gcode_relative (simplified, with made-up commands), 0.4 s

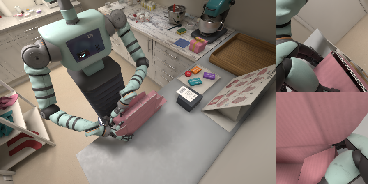R 459 -77 953, -12 85 -51, 93 -9 -36, 81, tips 11 -6 103, 18 89 104, 4 89 105. L 371 -88 962, 0 -9 -100, -5 100 -9, 51, tips 13 -7 104, 17 -70 105, 4 -72 105. Base. Camera 748 -173 1676, -50 35 -79, 64 76 -7

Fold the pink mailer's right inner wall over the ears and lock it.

T1 G91 G1 X2.8 Y-7.1 Z1.2 A3.9 B3.7 C0.9 S80.6
T1 M100 (thumb) 3.6 -5.0 -0.2
T2 G91 G1 X0.4 Y-4.5 Z-18.0 A0.0 B0.0 C0.0 S42.2
T2 M100 (thumb) 0.0 0.8 -0.1
T2 M100 (index) -0.1 6.1 0.0
T2 M100 (middle) 0.0 5.9 0.1
